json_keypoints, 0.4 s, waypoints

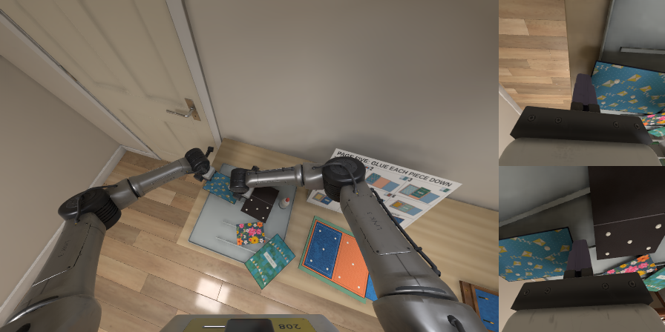R 418 33 56, 0 -1 -100, -44 -90 1, 0. L 500 201 56, 0 1 -100, -44 -90 -1, 0. Base. Head 0 66. Camera 220 0 802, 41 0 -91, 0 -100 0
{"right": {"points": [418.5, 33.4, 175.9, 422.5, 41.5, 55.8, 413.6, 23.6, 55.9]}, "left": {"points": [500.0, 199.9, 176.4, 495.8, 192.3, 56.3, 504.7, 210.2, 56.5]}, "base": [0.0, 0.0, 0.000], "head": [-0.001, 1.149]}

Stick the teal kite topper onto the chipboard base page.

{"right": {"points": [419.2, 34.6, 177.0, 423.5, 43.6, 57.0, 414.6, 25.7, 57.0]}, "left": {"points": [499.1, 197.7, 176.8, 494.7, 189.1, 56.8, 503.6, 207.0, 56.8]}, "base": [-6.6, -21.6, 0.030]}
